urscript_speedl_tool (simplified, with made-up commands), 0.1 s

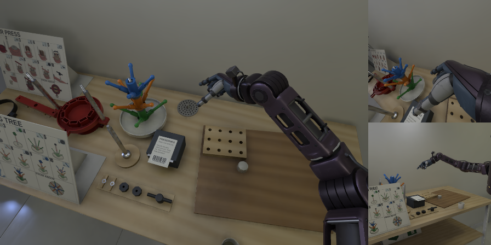R 28 442 406, -82 58 -2, 10 17 98, 59, tips 13 -10 103, 13 86 105, 5 37 62, -9 34 55, -18 33 50. Base. Camera 747, -4 83 56, 100 5 0

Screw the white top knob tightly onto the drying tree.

speedl(in_tool([0.000, 0.000, 0.000, 0.00, 0.00, 0.00]), a=5)
rq_move(66)
set_thumb([0.000, 0.000, 0.000])
set_index([0.000, 0.000, 0.000])
set_middle([0.000, 0.000, 0.000])
set_ring([0.000, 0.000, 0.000])
set_little([0.000, 0.000, 0.000])
set_base([-0.147, -0.089, 0.00])
